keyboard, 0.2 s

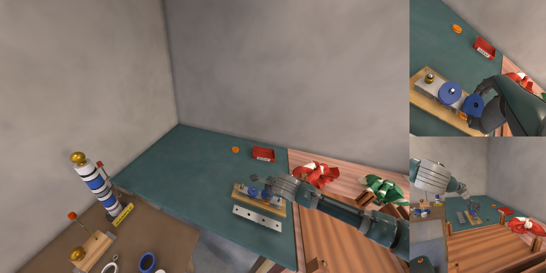R 298 595 381, -1 100 0, 40 0 92, 44, tips 15 17 124, 23 76 125, 6 76 125, -9 40 59, -21 40 53. Base. Camera 1453, 0 57 82, 100 0 0

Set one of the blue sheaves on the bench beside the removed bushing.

> r16 w1 x15
